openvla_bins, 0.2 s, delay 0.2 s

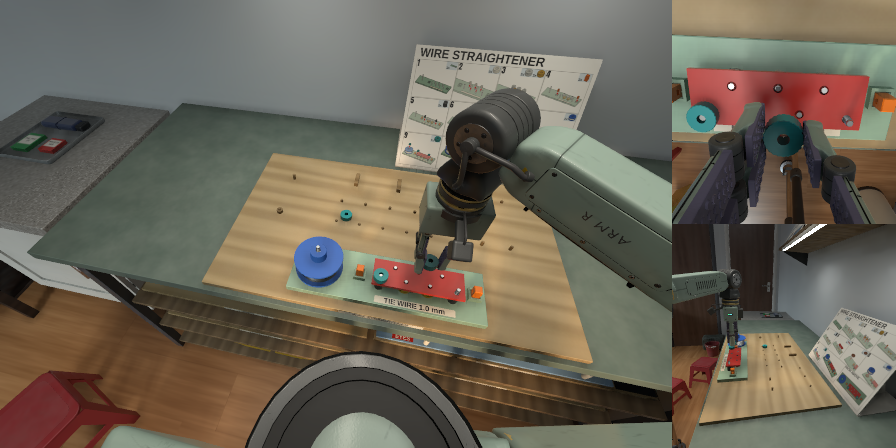R 161 58 501, 0 63 78, 99 14 -11, 26. Base. Camera 1316, 0 -63 -77

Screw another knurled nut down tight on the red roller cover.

141 139 133 128 109 104 50 128 128 128
